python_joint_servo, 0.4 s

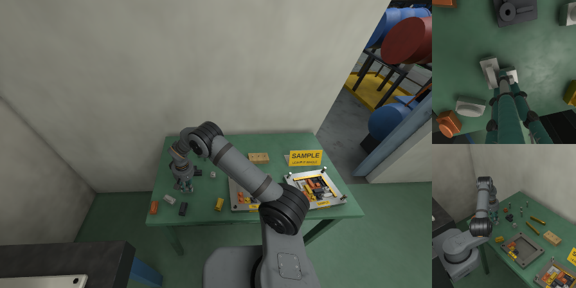R joints 9 -57 66 79 -10 41 7, 508 301 858, -1 0 -100, 50 -87 0, 22. Torso joints 861. Base. Camera 21 166 1697, 70 -3 -72, -4 -100 0
arm.servo_j([0.158, -0.993, 1.147, 1.382, -0.178, 0.716, 0.127])
arm.gripper.move(0.022)
torso.move(0.861)
base.move(0.000, 0.000, 0.000)

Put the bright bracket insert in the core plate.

arm.servo_j([0.257, -1.056, 1.004, 1.524, -0.179, 0.707, 0.293])
arm.gripper.move(0.010)
